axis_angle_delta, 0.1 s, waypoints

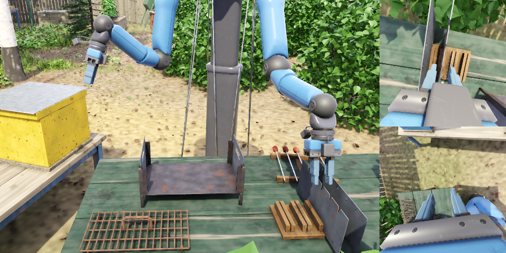R 449 -387 340, 35 -16 -92, -86 -45 -25, 40. L 533 506 152, 31 14 -94, 42 -91 0, 32. Base. Camera 1462 450 687, -85 -34 -40, -38 93 1

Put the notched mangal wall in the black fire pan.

right position: 0.0 0.0 -0.1; rotation: -0.90 0.23 0.38 0.2
left position: 0.7 0.3 -1.9; rotation: -0.32 -0.92 0.24 0.1
base: 0.0 0.0 0.0
